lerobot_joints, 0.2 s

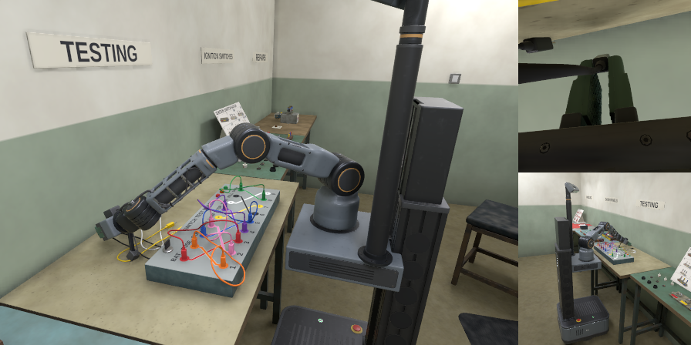R joints -34 62 66 -91 35 -65, 705 303 47, 86 -12 -49, 14 99 2, 11. Torso joints 434. Base. Camera 35 958 532, 27 -90 -34, -96 -29 2
{"j1.pos": -33.9, "j2.pos": 61.6, "j3.pos": 65.7, "j4.pos": -90.5, "j5.pos": 35.3, "j6.pos": -64.6, "grip.pos": 12, "t1.pos": 433.9, "forward.pos": 0.0, "left.pos": 0.0, "turn_left.pos": 0.0}

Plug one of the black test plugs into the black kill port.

{"j1.pos": -34.1, "j2.pos": 54.4, "j3.pos": 69.8, "j4.pos": -83.4, "j5.pos": 36.1, "j6.pos": -69.0, "grip.pos": 0, "t1.pos": 433.9, "forward.pos": 0.0, "left.pos": 0.0, "turn_left.pos": 0.0}
